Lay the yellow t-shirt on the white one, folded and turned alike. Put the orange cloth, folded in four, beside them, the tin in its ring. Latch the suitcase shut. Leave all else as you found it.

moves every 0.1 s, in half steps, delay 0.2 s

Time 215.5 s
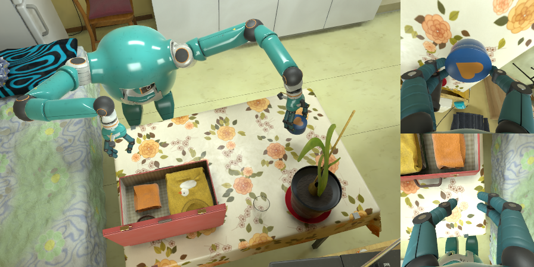C557 R406778413504598479402500481037t500472646i512526647m488526647e330727431 L582787448521595476574500567073t500548645i512456646m488458647e542730533

L409488497499510501500
L408490496501510501500
L405490493501508501500
L404494492501508501500
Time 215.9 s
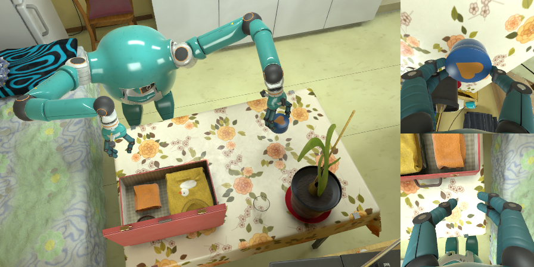C557 R406778413504598479402500481037t500472646i512526647m488526647e330727431 L562784448519595475579500561073t500548645i512456646m488458647e541728537

L402496490500510503500
L411498490499510501500
L446498494500506500500
hold
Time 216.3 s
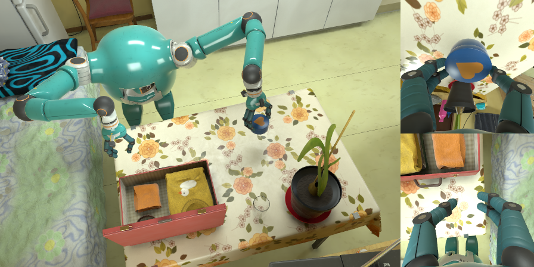C557 R406778413504598479402500481037t500472646i512526647m488526647e330727431 L540782446517595474583500556073t500548645i512456646m488458647e541728535

L499500499
hold
B500500499
B500500490
